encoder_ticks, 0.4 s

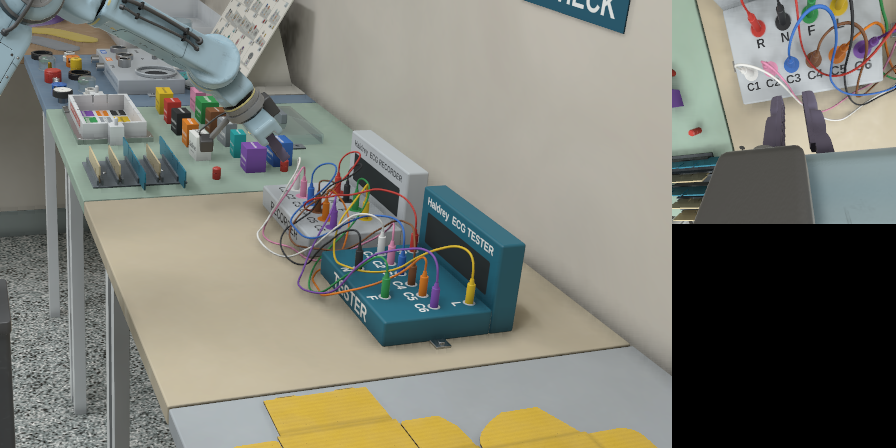R joints 49 33 -27 90 -4 27 12, 276 -612 139, 1 -62 -78, -100 -3 0, 19. Torso joints 398. Base. Camera -1291 -114 659, 87 -34 -37, -34 -94 8
2600,2419,1737,3073,2003,2361,2183,19,398,0,0,2048

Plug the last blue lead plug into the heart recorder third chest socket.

2500,2320,1668,3140,1938,2417,2213,50,398,0,0,2048
